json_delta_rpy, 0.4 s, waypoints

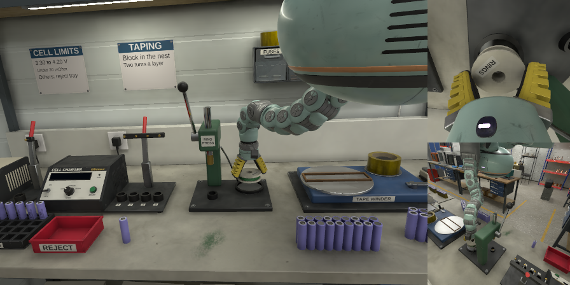R 455 268 994, 0 0 -100, -46 89 0, 75. Camera -505 167 1410, 93 22 -29, 21 -98 -5

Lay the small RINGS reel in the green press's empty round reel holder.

{"arm": {"position": {"x": -1.0, "y": 1.5, "z": 0.1}, "grip": 0.75}}
